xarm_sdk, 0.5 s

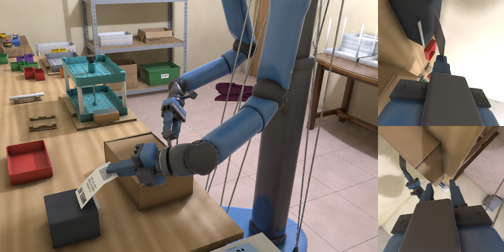R 325 -35 73, 41 80 -43, -60 -12 -79, 40. L 585 276 154, 79 -54 -28, 34 2 94, 0. Base. Camera 709 1029 617, -35 -84 -42, -92 38 2
right.set_servo_cartesian([325.1, -34.9, 72.8, -118.6, 25.6, -40.5])
right.set_gripper_position(363)
left.set_servo_cartesian([585.0, 275.7, 154.4, 106.6, 11.5, 59.2])
left.set_gripper_position(3)
base.move(0.0, 0.0, 0.0)

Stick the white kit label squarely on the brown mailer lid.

right.set_servo_cartesian([324.5, -34.8, 73.0, -118.5, 25.5, -40.5])
left.set_servo_cartesian([580.5, 278.0, 176.0, 106.4, 11.5, 59.1])
left.set_gripper_position(27)
base.move(0.2, 0.0, 0.0)
